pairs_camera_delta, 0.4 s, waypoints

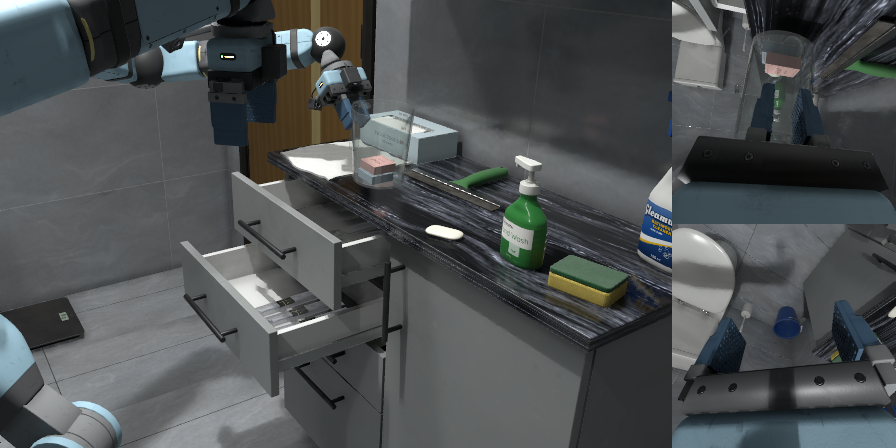R -107 -121 815, -1 92 40, 23 -39 89, 94. L 41 -210 1365, 34 91 -22, 85 -21 48, 22. Camera 1331, 1 -92 -40

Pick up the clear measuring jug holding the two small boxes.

R: position x=+0 y=+0 z=+0 | L: position x=-16 y=-46 z=+29 rotation rx=+13.4 ry=-0.8 rz=+5.7 grip=-22
